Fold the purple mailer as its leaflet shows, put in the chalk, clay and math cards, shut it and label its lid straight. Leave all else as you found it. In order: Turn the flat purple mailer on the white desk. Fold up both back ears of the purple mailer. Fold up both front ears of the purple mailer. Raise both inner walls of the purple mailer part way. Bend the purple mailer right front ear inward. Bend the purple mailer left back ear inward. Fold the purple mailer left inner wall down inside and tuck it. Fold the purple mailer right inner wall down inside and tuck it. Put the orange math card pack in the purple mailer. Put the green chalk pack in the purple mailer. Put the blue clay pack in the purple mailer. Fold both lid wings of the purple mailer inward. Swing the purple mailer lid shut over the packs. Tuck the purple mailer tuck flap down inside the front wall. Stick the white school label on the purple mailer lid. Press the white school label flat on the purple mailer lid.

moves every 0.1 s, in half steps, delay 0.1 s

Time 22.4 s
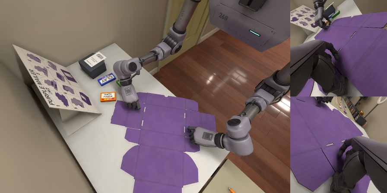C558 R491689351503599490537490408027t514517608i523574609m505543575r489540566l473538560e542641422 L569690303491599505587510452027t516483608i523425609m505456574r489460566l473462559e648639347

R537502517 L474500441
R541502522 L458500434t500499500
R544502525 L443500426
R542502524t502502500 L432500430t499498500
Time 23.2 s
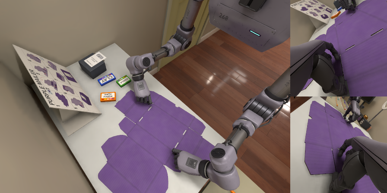C558 R506690359503599490537490408027t516517608i523574609m505543575r489540566l473538560e557641431 L546690276491599506587511452027t515483608i523425609m505456574r489460566l473462559e624640321

R519500506 L422500463
R514500510t500502500 L447500469
R505500513 L482498479
R502500512t499500500
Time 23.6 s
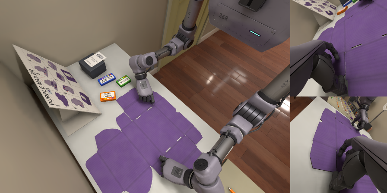C558 R509689361504599490537490408025t517519608i523574609m505543575r489540566l473538560e561640433 L532689269491599506587511452025t515481608i523425609m505456574r489460566l473462559e608636313

Rt499499500 L501500497t500501500
R500500500
Rt499499500
R500496500 L502496499
R500476500 L500476500
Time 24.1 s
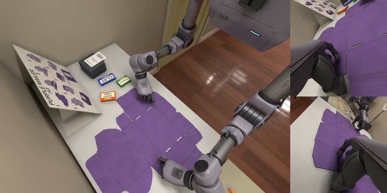C558 R509689362504599490537490408026t516518608i523574609m505543575r489540566l473538560e560640435 L532689268491599505587511453026t515482608i523425609m505456574r489460566l473462559e608635312

R494460496 L499460498
R469470472500496500500 L496472495500506500500
R442490448500492500500 L494492494500512500500
R427500436500490500500 L490502489500514500500
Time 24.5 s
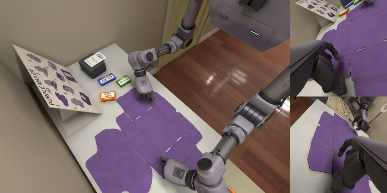C558 R507684360504599490538490408026t515518608i523574609m505543575r489540566l473538560e557641433 L532684268491599505587510451026t515482608i523425609m505456574r489460566l473462559e608635312

R427504436500490500500 L490506491500514500500
R430504437500490500500 L494510494500514500500
R431504439500490500500 L496508493500512500500
R431502439500492500500 L496508493500508500500
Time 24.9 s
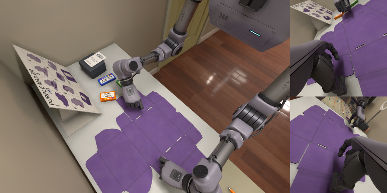C558 R491685346505599491545489411026t515518608i523574609m505543575r489540566l473538560e540640416 L531685266491599506581510442026t515482608i523425609m505456574r489460566l473462559e604632308

R431504439500492500500 L497512497500506500500
R440508447499492503500 L497514499
R452512457499494503500 L498516501
R475522477 L501516502
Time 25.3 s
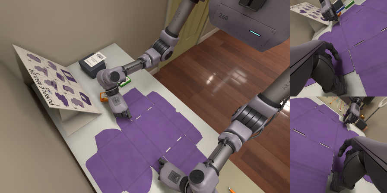C558 R476686333506599491551489415026t515518608i523574609m505543575r489540566l473538560e524634401 L530687265492599506578510438026t515482608i523425609m505456574r489460566l473462559e601631305

R491528492 L503516501
R500520500
hold
Lt500501501
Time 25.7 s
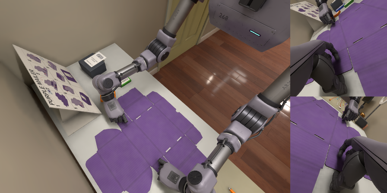C558 R473690330506599491552489415026t516518608i523574609m505543575r489540566l473538560e520631396 L530690265492599506578510438025t515481608i523425609m505456574r489460566l473462559e601630305

hold
L501504502t500502501
R506504498t499499501 L498502507
R511502494499498498500 L495502510
R513500494 L492500513
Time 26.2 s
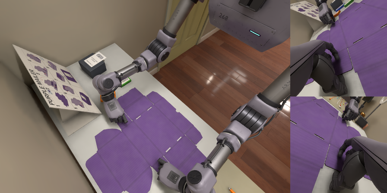C558 R473690330505599491552490415026t516518608i523574609m505543575r489540566l473538560e521631396 L529690266492599506578510438027t515483608i523425609m505456574r489460566l473462559e601630306

R513498494t499500501 L493498515t500500501
R509488495t499500501 L494486513
R507474496 L494474508
R508466491t500502500 L492468507t501498499
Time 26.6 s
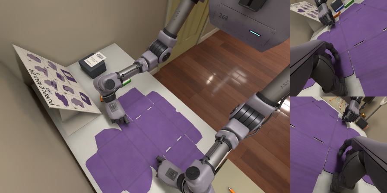C558 R475689328506599491552489415028t514516609i523574609m505543575r489540566l473538560e522631395 L528689268492599506578510438029t515485609i523425609m505456574r489460566l473462559e600631308

R511464488 L489466512t501496499
R515466482t501504499 L485466518
R518468479t502505498 L480466522t501494498
R523472475t502507498 L476470527t502493498
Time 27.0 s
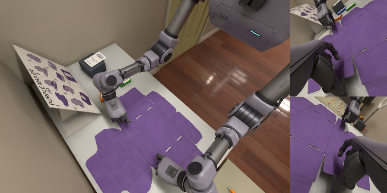C558 R476681326505599491552490415031t514513610i523574609m505543575r489540566l473538560e524632394 L527681270492600506578510438031t515487610i523425609m505456574r489460566l473462559e600632309

R523476475497500499500t502508498 L477476527503500503500t502492497
R506488498489500493500t501509498 L499490504510500509500t501491498
R483502525481500487500 L523504480517500518500
R472524537478500486500t500507499 L531524468517500519500
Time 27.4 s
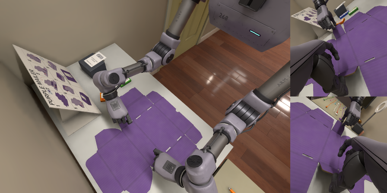C558 R478675323507599489552487416027t516517608i523574609m505543575r489540566l473538560e525632394 L524675272490599508578513438026t516482607i523425609m505456574r489460566l473462559e599632311

R472540531481500487500t500499500 L528540469515500518500t499501501
R483552518486500490500t499496501 L517550482509500514500t499504501
R492550509490502495500 L508550491505500509500t499504501
R499530503495502498500 L501530497
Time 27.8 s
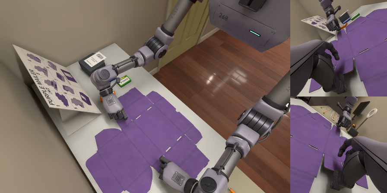C558 R474683329516596476550471419023t516521608i523574609m505543575r489540566l473538560e517631402 L529683267478596518575529440024t516479608i523425609m505456574r489460566l473462559e606631302

hold
hold
hold
hold
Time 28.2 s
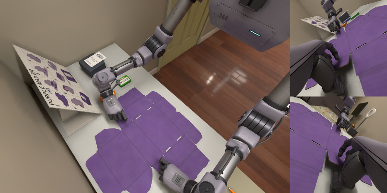C558 R474687329516595473549469419026t515518608i523574609m505543575r489540566l473538560e516630402 L529687267476595519574531441026t515482608i523425609m505456574r489460566l473462559e606630301

hold
L499500503
hold
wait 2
R516502484 L485502518
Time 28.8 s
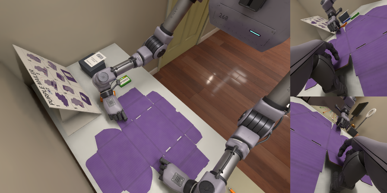C558 R474687329516595473549469419026t515518608i523574609m505543575r489540566l473538560e517630402 L529687267476595519574531440026t515482608i523425609m505456574r489460566l473462559e606630301

R530500469500498500500 L472502535
R530482471497498499500 L476482534503500503500
R521460476495500498500 L479460524504500507500
R521454476489500491500 L480452522508500512500
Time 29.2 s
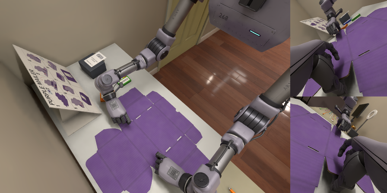C558 R479684324517595472550468420026t515518608i523574609m505543575r489540566l473538560e520631400 L524684273474595520574533441026t515482608i523425609m505456574r489460566l473462559e604631305

R523458475481500487500 L479458524514500516500
R525464475477500487500 L476466527517500519500
R530474471475500483500t501500500 L473474532518500523500
R532486464473500484500 L470484536519500525500
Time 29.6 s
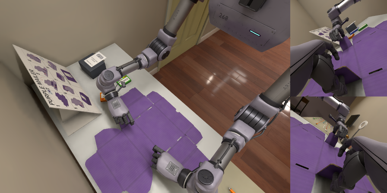C558 R484675318525588459546452425026t515518608i523574609m505543575r489540566l473538560e522633401 L519676279463588530569548445027t515482608i523425609m505456574r489460566l473462559e605633307

R534498463474500486500t501501500 L468498536518500523500
R534514463480500486500 L466514537515500518500
R531528466486500490500 L468526536511500513500
R526538470490500495500t500501500 L472538531507500508500
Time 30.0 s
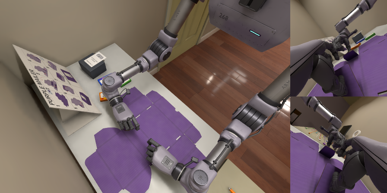C558 R492676309534577446540436435026t516518608i523574609m505543575r489540566l473538560e523632399 L511676288450577540560564452027t515482608i523425609m505456574r489460566l473462559e604632308

R520538478 L482540521
R510506492 L492508509
R499478504 L503474497
R492462513502500499500 L515462489499500498500
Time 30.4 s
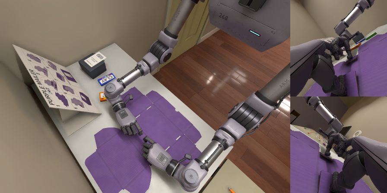C558 R495679306535575443540434437026t516518608i523574609m505543575r489540566l473538560e523631395 L508680291448575541559566453026t515482608i523425609m505456574r489460566l473462559e599631309

R480458522505500502500 L521458480496500495500
R476460536516500509500 L533458474489500485500
R476462553527500516500 L549462471482500477500
R488474570529500518500 L568476481480500473500
